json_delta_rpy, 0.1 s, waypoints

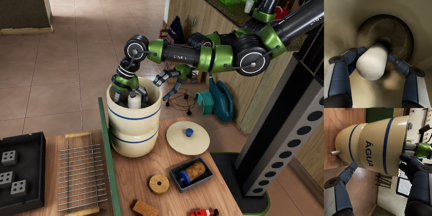R 545 60 246, 73 51 -45, 37 27 89, 95, tips 0 -57 146, 12 56 147, -12 56 146. L 658 138 228, -25 -6 -97, 92 29 -26, 46, tips 0 29 143, 12 -33 147, -12 -35 146. Base. Camera 640 787 806, -11 -74 -67, -99 5 10

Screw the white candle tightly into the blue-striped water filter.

{"right": {"position": {"x": -1.0, "y": -2.9, "z": -4.1}, "rotation": {"roll": -1.2, "pitch": 2.7, "yaw": -0.4}, "grip": 0.54, "thumb": {"thumb_x": 0.0, "thumb_y": 0.2, "thumb_z": -0.5}, "index": {"index_x": 0.0, "index_y": -28.7, "index_z": 0.0}, "middle": {"middle_x": 0.0, "middle_y": -26.8, "middle_z": 0.9}}, "left": {"position": {"x": 1.2, "y": -0.9, "z": 14.2}, "rotation": {"roll": -0.8, "pitch": 0.1, "yaw": -1.3}, "grip": 0.43, "thumb": {"thumb_x": 0.0, "thumb_y": 6.5, "thumb_z": 0.5}, "index": {"index_x": 0.0, "index_y": -6.0, "index_z": 0.0}, "middle": {"middle_x": 0.0, "middle_y": -5.0, "middle_z": 0.0}}, "base": {"forward": 0.1, "left": 0.1, "turn_left": 0.0}}
